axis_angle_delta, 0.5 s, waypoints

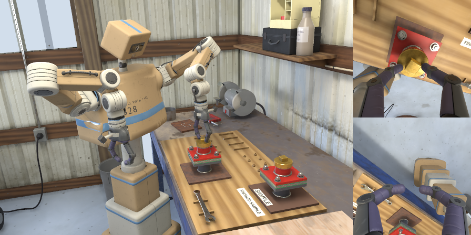R 301 -304 242, 0 1 -100, -100 0 0, 24, tips 0 -21 130, 0 20 130. L 347 140 191, 0 1 -100, 95 -32 0, 36, tips 0 27 146, 0 -26 147. Base. Camera 1109 -952 740, -61 73 -32, 78 62 -7

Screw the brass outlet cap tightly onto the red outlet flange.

right position: 0.0 0.0 0.0; gripper: 2.5; thumb: 0.0 0.0 0.0; index: 0.0 0.0 0.0
left position: 0.0 0.0 0.1; rotation: -0.01 0.00 1.00 16.0; gripper: 4.3; thumb: 0.0 0.3 0.0; index: 0.0 -0.3 0.0
base: 0.0 0.0 0.0
